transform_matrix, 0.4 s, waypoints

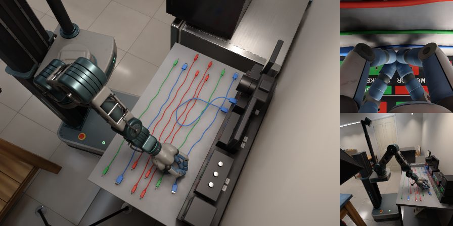R 606 -292 26, 71 -15 -68, 62 59 52, 5, tips 0 -12 156, 12 0 156, 0 12 156, -12 0 156. Base. Camera 588 -470 1035, -9 37 -93, 96 27 2
matrix: -0.324 0.620 0.714 0.606 0.793 0.590 -0.152 -0.292 -0.516 0.517 -0.683 0.026; gripper: 0.005; thumb: 0.000 -0.012 0.156; index: 0.012 0.000 0.156; middle: 0.000 0.012 0.156; ring: -0.012 0.000 0.156
base: 0.000 0.000 0.000

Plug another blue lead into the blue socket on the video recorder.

matrix: -0.104 0.787 0.608 0.604 0.866 0.372 -0.334 -0.298 -0.489 0.492 -0.721 0.104; gripper: 0.048; thumb: 0.000 -0.034 0.158; index: 0.034 0.000 0.158; middle: 0.000 0.034 0.158; ring: -0.034 0.000 0.158
